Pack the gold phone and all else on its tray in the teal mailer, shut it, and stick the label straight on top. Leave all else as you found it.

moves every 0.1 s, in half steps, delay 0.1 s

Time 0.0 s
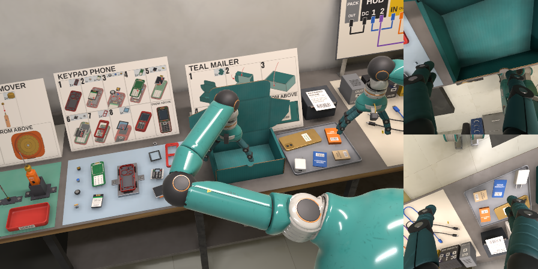C544 R616731488501600500401501515126t500425646i512574647m488574647e685686465 L505746479500600501599500486126t500575645i512426647m488426647e473705414

hold
R500494500e498512508 L500494500
R500478500e494524518 L500478500e495508509
R500460500502500501500e491522520 L500462500e494508515
R500450500e485510514 L499450502503500499500e495496516
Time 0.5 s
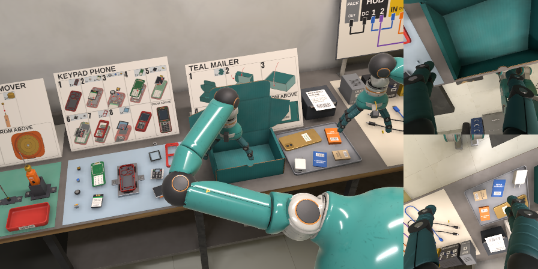C544 R616728488501600500401501515126t500425646i512574647m488574647e685689466 L505743479500600501599500486126t500575645i512426647m488426647e472706415

R501448498e482500511 L500448500e499486513
R501458498e484494507 L501458498e498480511
R499464502e486492504 L500464500499500502500e499476509
R499474502e487494502 L499472502e499476506
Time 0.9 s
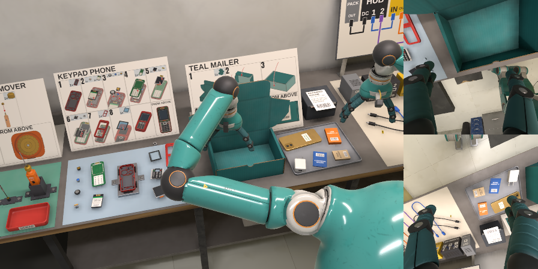C544 R616717488500600501401500515126t500425646i512574647m488574647e682689469 L505732479500600502599500486126t500575645i512426647m488426647e472704418

R499492502498500499500 L500488500497500501500e499488506
L500500500e500500504
R502504501 L500504500
hold
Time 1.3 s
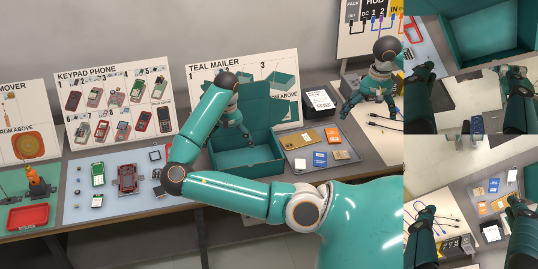C544 R616716488501600500401501515126t500425646i512574647m488574647e680688469 L505730479499600500599501486126t500575645i512426647m488426647e471700419

hold
hold
B499502502
B497507506
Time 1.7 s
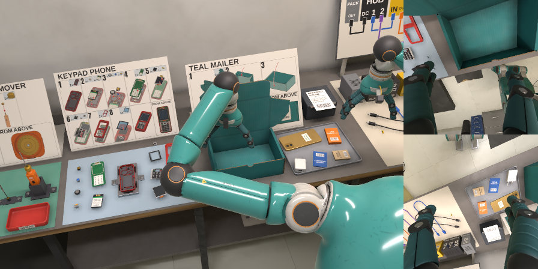C544 R616715488501600500401501515126t500425646i512574647m488574647e680689469 L505730479500600501599501486126t500575645i512426647m488426647e472701419

B495512512
B492518517
B490523522
B488527526
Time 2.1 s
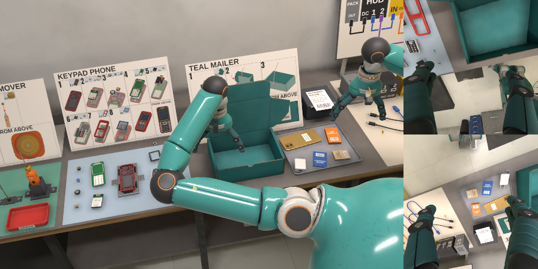C544 R606715487501600500401501511126t500425646i512574647m488574647e672688470 L495730473499600501599501490126t500575645i512426647m488426647e465701414

B487530530
B486532532
R498500499 B485534534
B484535535
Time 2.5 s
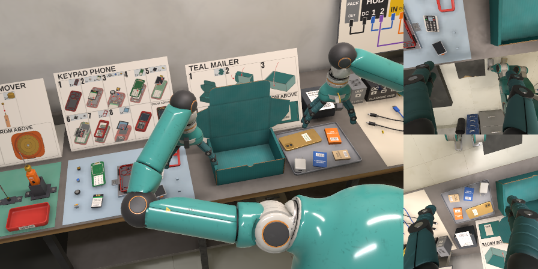C544 R581715482501600500400501502126t500425646i512574647m488574647e651688471 L473730459499600501600501499126t500575645i512426647m488426647e449701397

B483535535
B484535534
B485533532
B486530530
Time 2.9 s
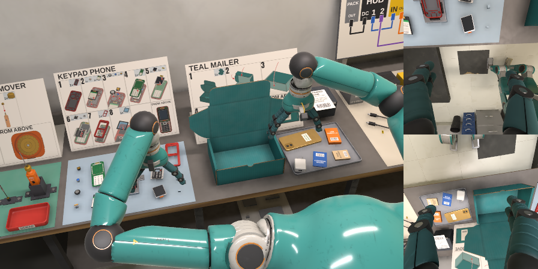C544 R554715473501600500400501491126t500425646i512574647m488574647e624688470 L449730438500600501600500510126t500575645i512426647m488426647e432701375

B488527527
B490524524
B492520519
B494514514
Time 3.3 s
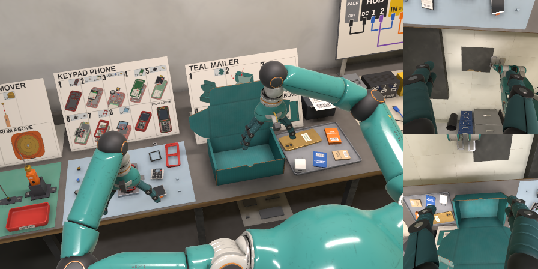C544 R535715465501600500401501483126t500425646i512574647m488574647e603688467 L432730422500600501598500517126t500575645i512426647m488426647e420701356

B496509509
hold
hold
hold
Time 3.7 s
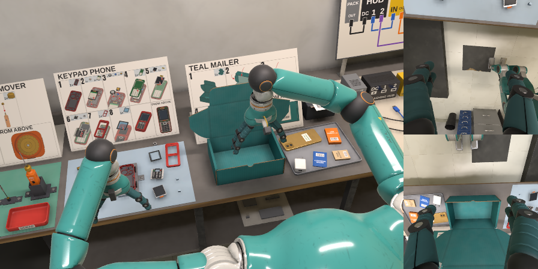C544 R529715463501600500402501481126t500425646i512574647m488574647e596688466 L428730417500600501598500520126t500575645i512426647m488426647e416701349

E492497
E471489
E439478
E405466
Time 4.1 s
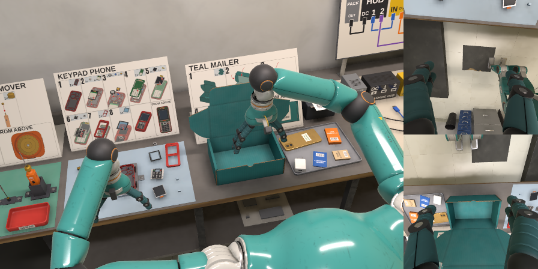C544 R530715463501600500402501481126t500425646i512574647m488574647e597688466 L428730418499600501598501520126t500575645i512426647m488426647e416701350

E380456
E367451
E368452
E384458
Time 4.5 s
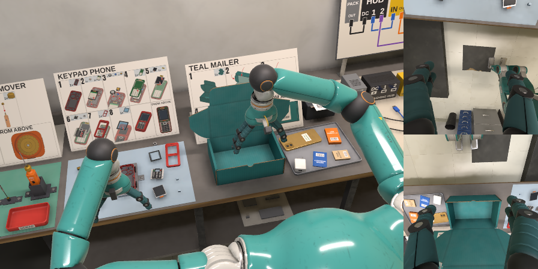C544 R530715463501600500402501481126t500425646i512574647m488574647e596688466 L428730418499600501598501520126t500575645i512426647m488426647e416701350

E413468
E448481
hold
hold
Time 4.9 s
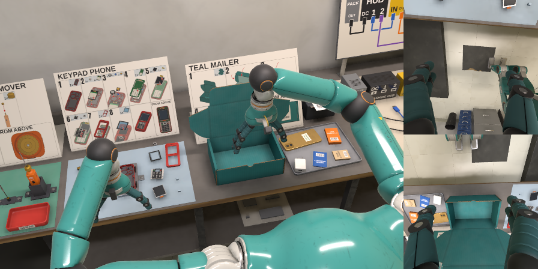C544 R530715463501600500402501481126t500425646i512574647m488574647e596688466 L428730418499600501598501520126t500575645i512426647m488426647e416701350

hold
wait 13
L500500502
L501502506502502500500
L503504510504502500500
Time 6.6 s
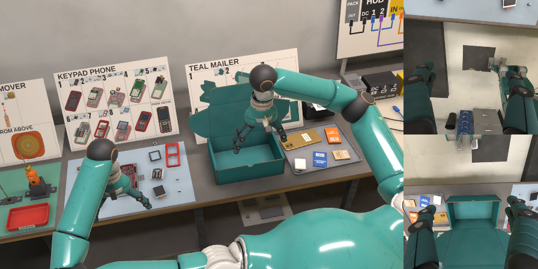C544 R530715463501600500402501481126t500425646i512574647m488574647e596688466 L428730418499600501598501520126t500575645i512426647m488426647e416701350

L503506514506504499500
L506508522508504499500
L506508528510506499500e499504508
L509508531512508499500e499506510
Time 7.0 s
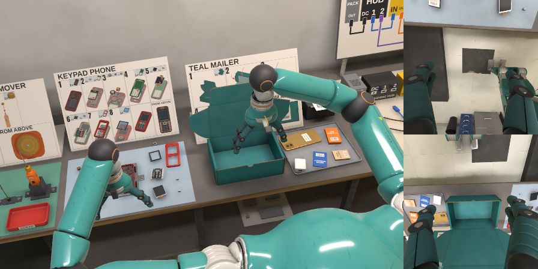C544 R530715463501600500402501481126t500425646i512574647m488574647e596688466 L429731421500600505599499517126t500575645i512426647m488426647e416701350

L511510535512510497500e497510510
L512512539514510499500
L512512547518512498500
L514514549518512498500e499504512
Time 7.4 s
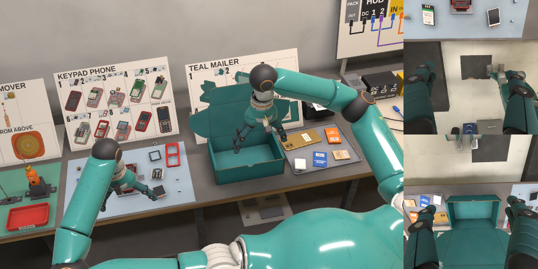C544 R530715463501600500402501481126t500425646i512574647m488574647e597688466 L431733429501599514599497510126t500575645i512426647m488426647e416702353

L517508553520514500500e497512516
L519508557522516500500e497510514
L521506560524516500500e499502512
L524506562526518502500e499502516
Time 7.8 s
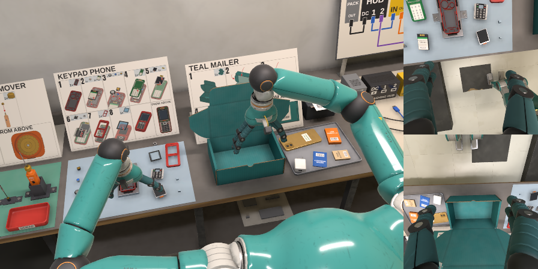C544 R530715463501600500402501481126t500425646i512574647m488574647e596688466 L435736441504596528600496499126t500575645i512426647m488426647e415702356

L526504564528520501500e497510514
L528498568530520501500e497508516
L530498568530522503500e500504520
L532494567532524503500e499504516
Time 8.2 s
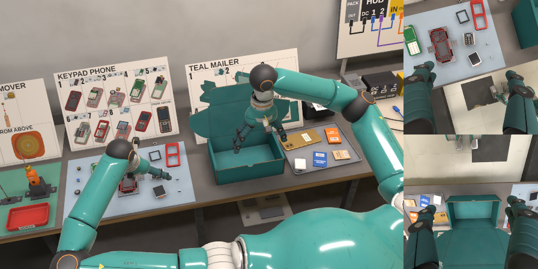C544 R530715463501600500402501481126t500425646i512574647m488574647e597688466 L440736456508589545599500484126t500575645i512426647m488426647e415702360

L536490565534524503500e499506516
L538484565537524505500e500504518
L540482563537526507500e500502518
L544476560539526507500e499500516
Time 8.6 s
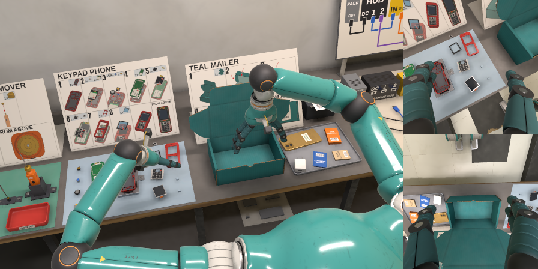C544 R530715463501600500402501481126t500425646i512574647m488574647e596688466 L448734471515576564594509467126t500575645i512426647m488426647e415702364

L545472556539526509500e499498516
L547468552541526510500e502492518
L544462548545528512500e501494514
L540454545550528516500e501492512
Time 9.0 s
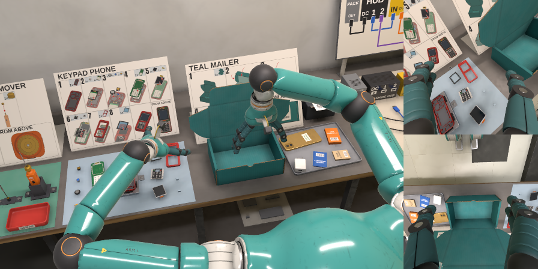C544 R530715463501600500402501481126t500425646i512574647m488574647e596688466 L458727483524556579585527455126t500575645i512426647m488426647e415701368

L536442543556528523500e501492514
L532430541565530534500e501494516
L525430534568530544500e501496516
L524432522567528550500e501500516
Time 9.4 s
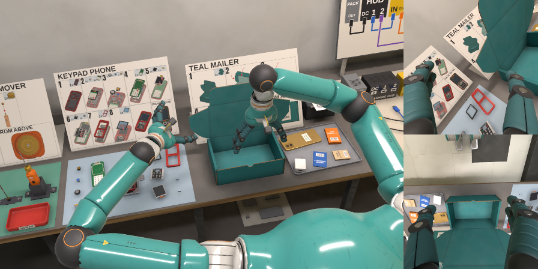C544 R530715463501600500402501481126t500425646i512574647m488574647e596689466 L466714493535526590566561456126t500575645i512426647m488426647e416700372

L525444510561526551500
L526456504557524553500e501504516
L530466497553524554500
L535482491549526556500
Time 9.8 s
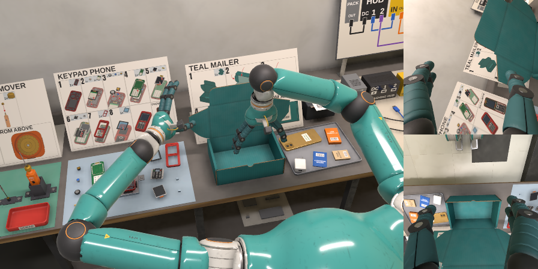C544 R530715463501600500402501481126t500425646i512574647m488574647e596688466 L472701496548501588527595484126t500575645i512426647m488426647e416699375

L537494487547528556500
L537508483543528558500e501504514
L534522481540528561500
L530536479536530561500
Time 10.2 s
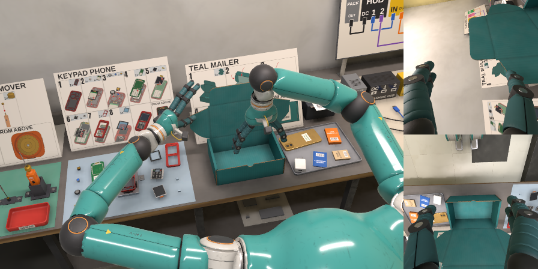C544 R530715463501600500402501481126t500425646i512574647m488574647e596689466 L481699493566497575485597518126t500575645i512426647m488426647e417700379

L526546478532530561500
L520558478530530562500
L512564479526532562500
L500570478522534562500
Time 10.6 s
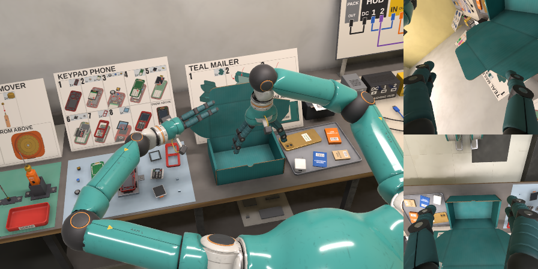C544 R530715463501600500402501481126t500425646i512574647m488574647e596688466 L487709488579514560451573547126t500575645i512426647m488426647e417699382

L490572479518534565500
L482574480516534565500
L474570478512536565500e508486521
L466558479508538566500e510478523
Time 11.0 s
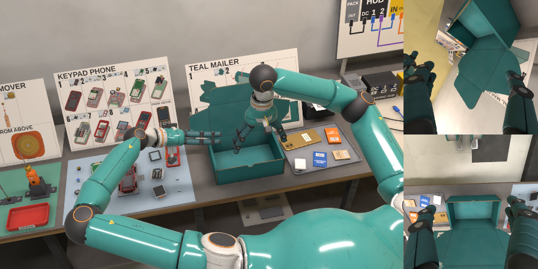C544 R530715463501600500402501481126t500425646i512574647m488574647e596689466 L485726483578545544439537570126t500575645i512426647m488426647e418698386

L462540479506536562500e510478521
L464526479501532552500e512474521
L464510479496528545500e512472519
L466498481496526541500e512474517
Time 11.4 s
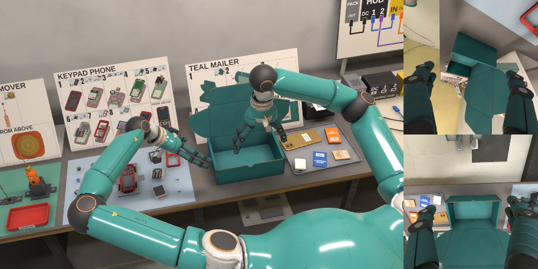C544 R530715463501600500402501481126t500425646i512574647m488574647e596689466 L477737478560575527450508586126t500575645i512426647m488426647e421693390

L466492481495524537500e511474515
L466488483493520533500e511474513
L466484483493516531500e511474511
L469482485493516529500e511476509
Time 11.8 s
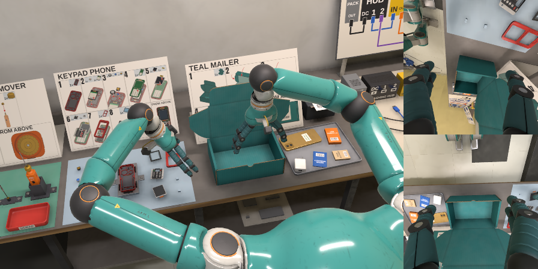C544 R530715463501600500402501481126t500425646i512574647m488574647e596688466 L469735474541590515465500594126t500575645i512426647m488426647e423688393

L467480485494514527500e511476507
L469478487494510525500e509480505
L469478487494508523500e509480505
L471478489494508523500e508480503
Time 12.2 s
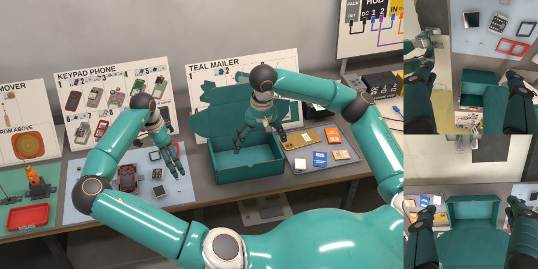C544 R530715463501600500402501481126t500425646i512574647m488574647e596689466 L461731470523597508475498597126t500575645i512426647m488426647e425683395

L475480488494508521500e508482503
L477480490495506516500e506486501
L479482490495504514500e506486499
L481484492497502512500e506484499
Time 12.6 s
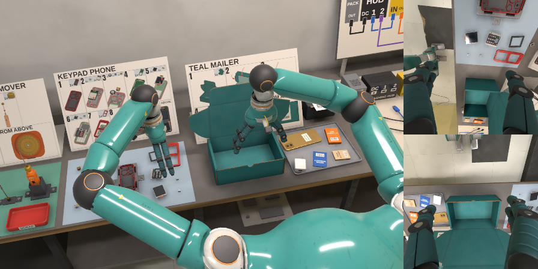C544 R530715463501600500402501481126t500425646i512574647m488574647e596689466 L455727467509600503480499598126t500575645i512426647m488426647e427679395

L487486493497502510500e504490500
L490488495497502506500e502496502
L492494497498502504500e502496502
hold
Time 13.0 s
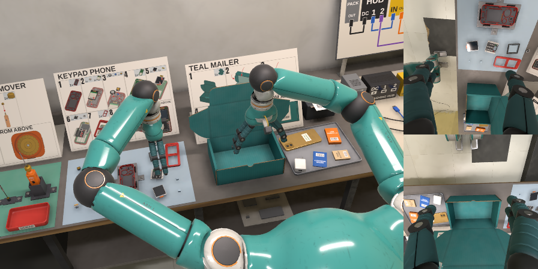C544 R530715463501600500402501481126t500425646i512574647m488574647e596688466 L452724466501600500482500598126t500575645i512426647m488426647e427677395

hold
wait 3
L500498498
hold
hold
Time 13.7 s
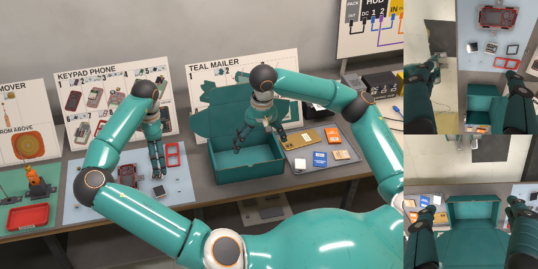C544 R530715463501600500402501481126t500425646i512574647m488574647e596688466 L451723465500600500482500598126t500575645i512426647m488426647e427676395

R502502502t500501500i500499500m500499500 L500502502t500499500i500501500m500501500
R515512509500502500500t500509500i500491500m500491500e522494504 L504506518t500491500i500509500m500509500
R532522517500506500500t500512500i500488500m500488500e547490506 L507510537t500488500i500512500m500512500
R553534529500510500500t500511500i500489500m500489500e573488504 L513514559t500489500i500511500m500511500
R565544536500512500500t500508499i500490499m500490499e588478498 L517516575500500502500t500492500i500511500m500511500
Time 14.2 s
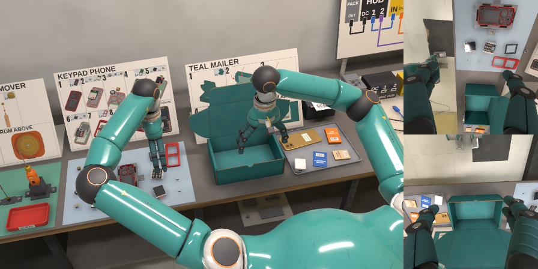C544 R533718465501600500401501483115t500433646i512565647m488565647e601688467 L452725469501600500482500598116t500567646i512434647m488434647e429677399

R574552542498512500500t500506500i500489500m500489500e594480494 L518520585t500493500i500511500m500511500
R576552543498514500500t500506500i500489500m500489500e588500494 L516514591t500494500i500511500m500511500
R574550544500514502500t500506500i500488500m500488500 L514502589t500494500i500511500m500511500
R576554543500514500500t500507500i500489496m500489496 L509498581t500494500i500511500m500511500
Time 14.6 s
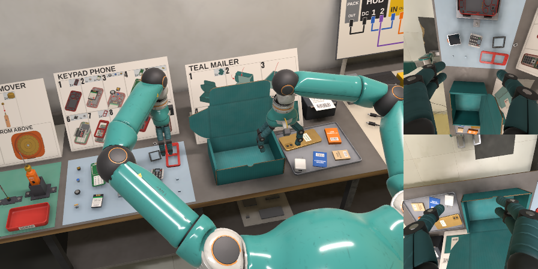C544 R548728473501600500400501492093t500442646i512552647m488552647e620685466 L455728487500600499482501598093t500557646i512448647m488448647e439678415

R576552543500514500500t500508500i500489491m500489491 L506492564t500493500i500511500m500511500
R576552543500514500500t500509500i500494494m500494494 L504490546t500492500i500511500m500511500
R574552542500512500500t500509496i500496493m500496493 L502494522t500491500i500512500m500512500
R576552541500512500500t500509493i500498496m500498496 Lt500491500i500511500m500511500
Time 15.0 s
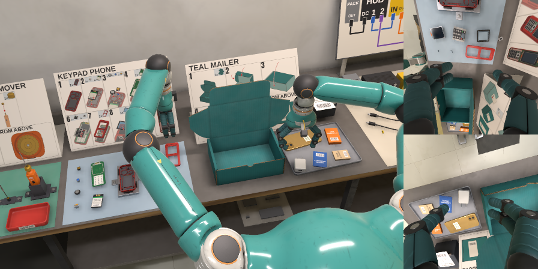C544 R565740483500600500400500503070t500451646i512538640m488538640e636692464 L457727501500600499482501598072t500549646i512460647m488460647e451680428

R574552542500514500500t500508490e556520479 Lt500491500i500505500m500505500
R572554542500514500500t500508500i500495498m500495498 Lt500490500i500504500m500504500
R564562538502512500500t500498502i500500499m500500499 Li500501500m500501500
R551566530502512500500t500500497i500501500m500501500 Lt500493498i500508498m500508498
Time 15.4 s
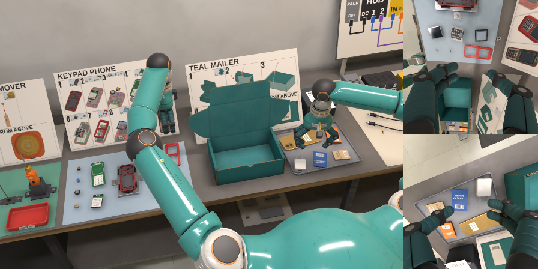C544 R582751492500600499401500513056t500463638i512535636m488535636e649697460 L457727502500600500482500598052t500538646i512469647m488469647e452680428

R532560517500512500500t500506497i500497499m500497499 Lt500497500i500501500m500501500
R515546509500508500500t500500497i500501501m500501501 Lt500493499i500505499m500505499
R504526502500504500500t500499497 Lt500498500i500497500m500497500
R500508500i500502501m500502501
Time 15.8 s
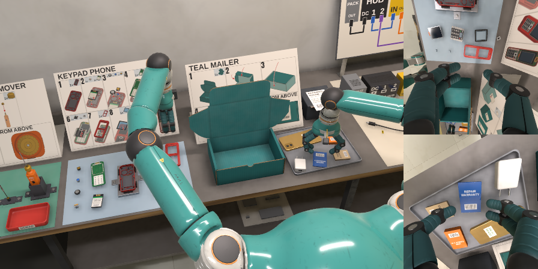C544 R589764496500600499402500520051t500465637i512534635m488534635e653703458 L457727502500600500482500598041t500531645i512473646m488473646e452680428

Ri500501500m500501500
hold
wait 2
R498498500
hold
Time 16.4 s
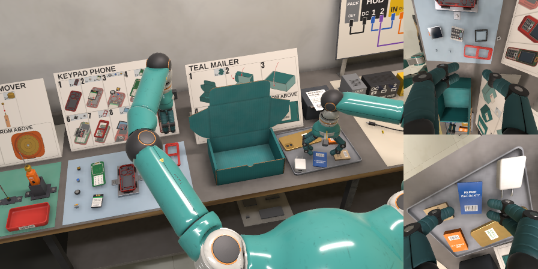C544 R589765496500600500402500521056t500463634i512536636m488536636e653703458 L457727502500600500482500598042t500530645i512471646m488471646e452680428

R498500500
hold
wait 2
R499514494
R501526490
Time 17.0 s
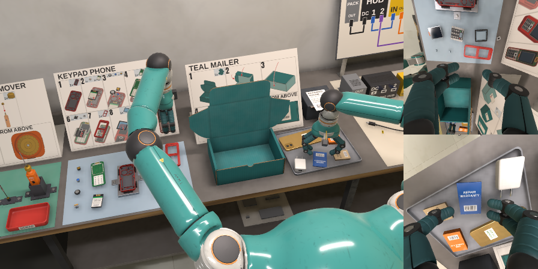C544 R589765496500600500402500521056t500463634i512536636m488536636e653703458 L457727502500600500482500598042t500530645i512471646m488471646e452680428

R501528492
R502524496
R500518498
R500512500
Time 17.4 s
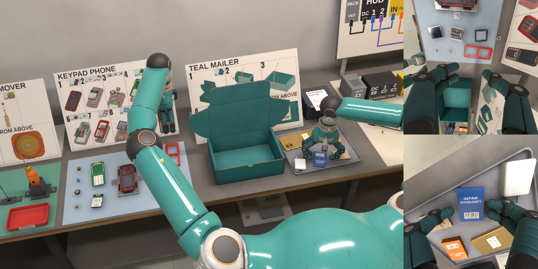C544 R589771495500600500402500521056t500463634i512536636m488536636e654705458 L457727502500600500482500598042t500530645i512471646m488471646e452680428

R500506500500498500500
Rt500500501
hold
hold
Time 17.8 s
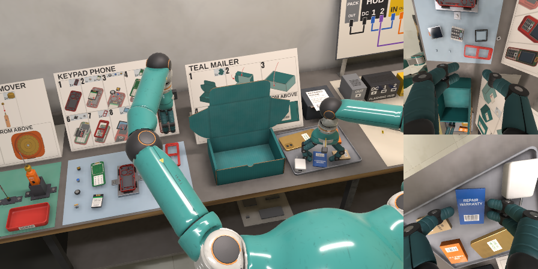C544 R589772494500600500402500520056t500463634i512536636m488536636e654706458 L457727502500600500482500598042t500530645i512471646m488471646e452680428

Rt500509495i500492494m500492494
R500506500t500512495i500488494m500488494
R500506500i500489496m500489496
R500504500i500497499
Rt500494504i500498499m500498499
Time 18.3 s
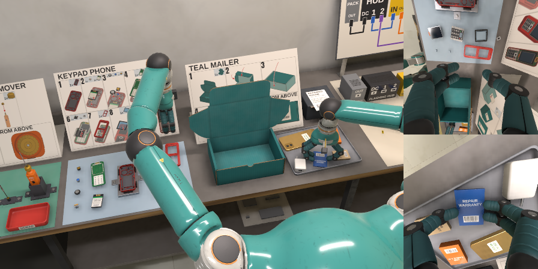C544 R589773494500600500402500520039t500471630i512528632m488528631e654706458 L457727502500600500482500598042t500530645i512471646m488471646e452680428

R502506500t500497503i500497498m500497498
Rt500499502
Rt500501499i500497499m500497499
hold
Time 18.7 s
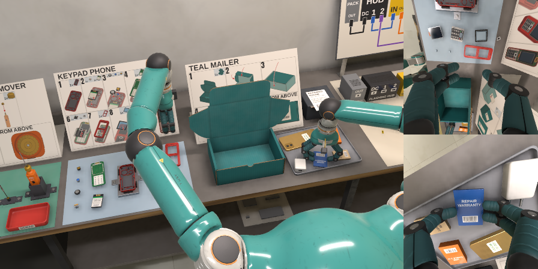C544 R589773495500600500402500520041t500468632i512527630m488526630e653706458 L457727502500600500482500598042t500530645i512471646m488471646e452680428

R502504500
R502492500
R502480500500502502500
R500468500500506502500t500503499
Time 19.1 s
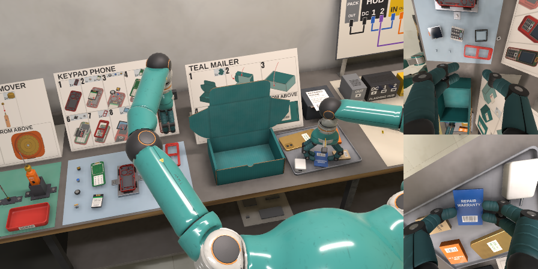C544 R589771494501600500402501520041t500468631i512526630m488526630e653706458 L457727502500600500482500598042t500530645i512471646m488471646e452680428

R500458502500514500500t500504498i500497500m500497500
R498442504500522500500
R494430503500530500500t500505497m500496499
R480430502500534500500t500506497i500496498
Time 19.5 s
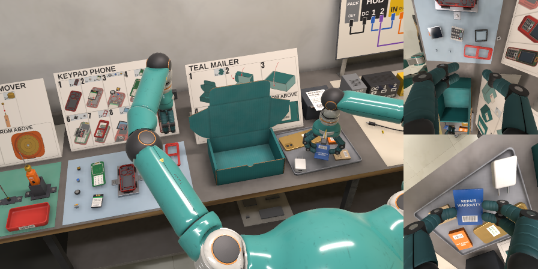C544 R589761495500600500405500533040t500468631i512526631m488526631e654703458 L457727502500600500482500598042t500530645i512471646m488471646e452680428

R462438499500536500500i500495498m500495498
R442450499498536500500
R425460497498536500500e436478528
R417472497500536500500
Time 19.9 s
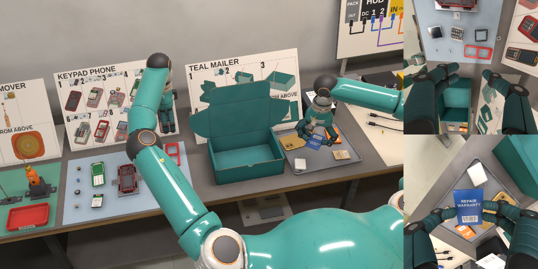C544 R579748495500600500418500557040t500468631i512526631m488526631e647698461 L457727502500600500482500598042t500530645i512471646m488471646e452680428

R415480498500536500500
R411486498500536500500
R408490500500536500500
R406496500500536500500
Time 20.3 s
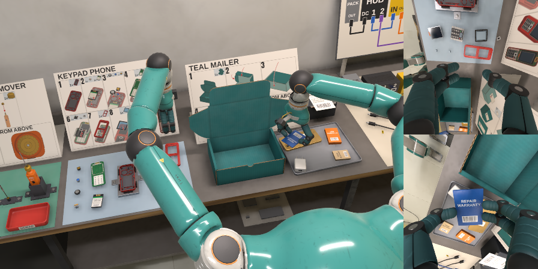C544 R560744495500600500436500577040t500468631i512526631m488526631e631695466 L457727502500600500482500598042t500530645i512471646m488471646e452680428

R406498500500536500500
R408500502500536502500e412492504
R410502502500538502500
R418508503500536500500
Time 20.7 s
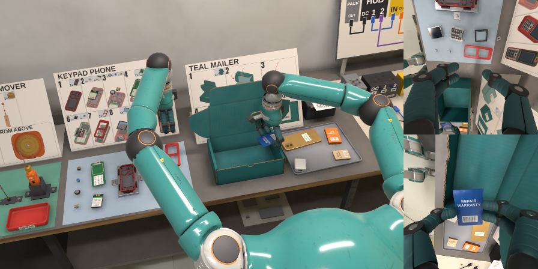C544 R540744495500600499460501592040t500468631i512526631m488526631e611694469 L457726502500600500482500598042t500530645i512471646m488471646e452680428

R426520503500534500500
R440536501502524502500
R456556500502514502500
R476574500
